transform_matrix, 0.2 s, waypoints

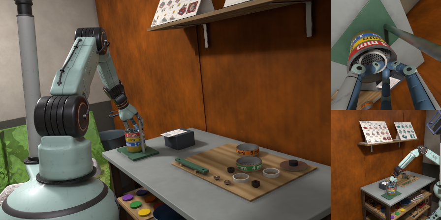R 424 510 118, 42 12 -90, 86 25 44, 6, tips 0 -13 146, 8 5 146, -9 6 146. Base. Camera -178 -878 498, 48 86 -19, 85 -50 -12
matrix: -0.277 0.864 0.420 0.424 0.961 0.250 0.120 0.510 -0.002 0.437 -0.900 0.118; gripper: 0.006; thumb: 0.000 -0.013 0.146; index: 0.008 0.005 0.146; middle: -0.009 0.006 0.146
base: 0.000 0.000 0.000

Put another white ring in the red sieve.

matrix: -0.277 0.864 0.421 0.424 0.961 0.250 0.120 0.511 -0.002 0.437 -0.899 0.119; gripper: 0.010; thumb: 0.000 -0.014 0.146; index: 0.012 0.007 0.146; middle: -0.011 0.006 0.146
base: -0.001 0.000 0.000
